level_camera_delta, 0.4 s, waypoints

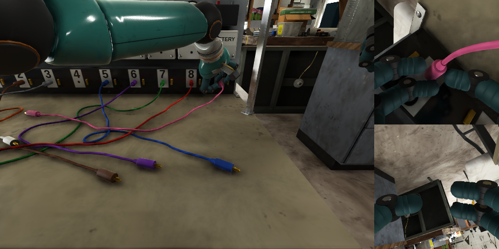R 343 58 312, 0 74 67, -93 -25 27, 26, tips 0 -22 129, 12 21 131, -12 21 131. L 104 150 544, 31 69 65, -73 61 -31, 10, tips 0 16 130, 12 -18 130, -12 -5 128. Base. Head 0 29. Camera 192, 0 48 88, 100 0 0

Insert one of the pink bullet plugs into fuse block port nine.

R500500500500500500499t500500500i500500500m500500500 L501502487511481488494t500494500i500507500m500491502 B500500500
